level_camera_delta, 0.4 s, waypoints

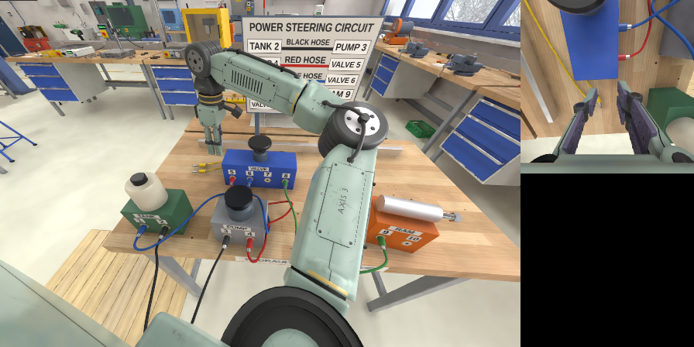R -142 334 476, -6 100 0, -15 -1 -99, 32. Base. Head 22 44. Camera 500, 0 69 72, 100 0 0

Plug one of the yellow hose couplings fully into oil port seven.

R417610549501467501500
